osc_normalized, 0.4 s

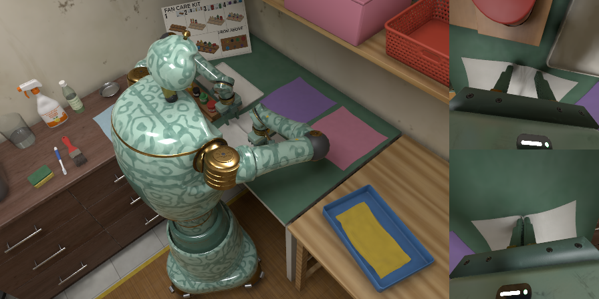R 372 -32 21, 0 3 -100, -100 2 0, 2. L 376 193 16, 0 -4 -100, 100 -2 0, 46. Base. Camera -166 -788 1237, 27 56 -79, 80 -59 -14

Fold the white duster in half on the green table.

[0.000, 0.000, 0.000, 0.000, 0.000, 0.000, 0.96, -0.004, 0.002, -0.026, 0.000, 0.000, 0.000, 0.28, 0.000, 0.000, 0.000]
